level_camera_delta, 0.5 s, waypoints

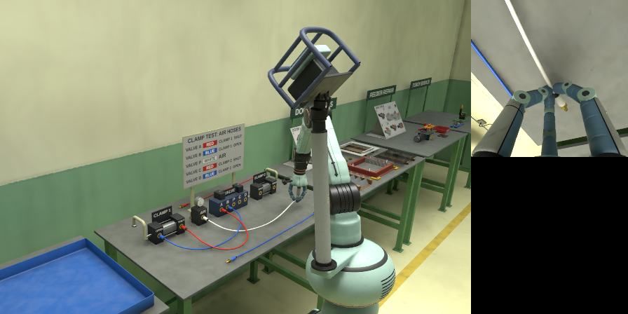R 350 876 1890, 1 100 1, 9 -1 100, 1, tips 0 -2 146, 12 8 145, -7 4 143. Base. Camera 932, 1 32 95, 100 -3 0

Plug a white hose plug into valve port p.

R430470470501457499499t500510494i488492493m508496496 B500500500
